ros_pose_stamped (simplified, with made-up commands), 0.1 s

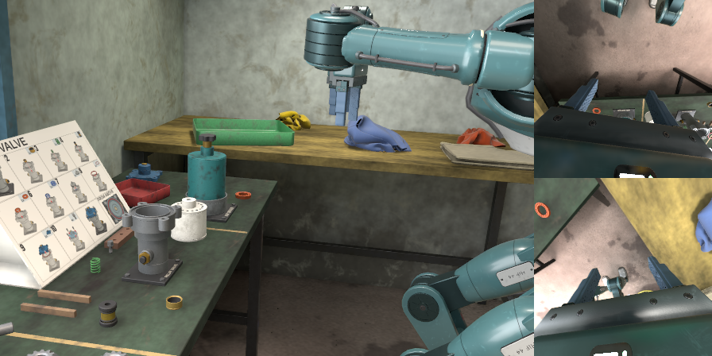R 530 -323 875, 0 0 -100, -14 -99 0, 85. L 415 -29 896, 0 -1 -100, -3 100 -1, 85. Base. Camera 62 1073 1057, 43 -86 -26, -89 -46 5
right_pose: {position: {x: 0.5296, y: -0.3232, z: 0.8750}, orientation: {x: 0.998, y: -0.068, z: -0.002, w: 0.001}}
right_gripper: {position: 0.0850}
left_pose: {position: {x: 0.4153, y: -0.0291, z: 0.8962}, orientation: {x: 0.014, y: -1.000, z: 0.003, w: 0.000}}
left_gripper: {position: 0.0850}
base: {forward: 0.0000, left: 0.0000, turn_left: 0.000}

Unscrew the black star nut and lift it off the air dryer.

right_pose: {position: {x: 0.5295, y: -0.3234, z: 0.8751}, orientation: {x: 0.998, y: -0.068, z: -0.002, w: 0.001}}
left_pose: {position: {x: 0.4152, y: -0.0290, z: 0.8964}, orientation: {x: 0.013, y: -1.000, z: 0.003, w: 0.000}}
base: {forward: 0.0068, left: -0.0005, turn_left: 0.007}
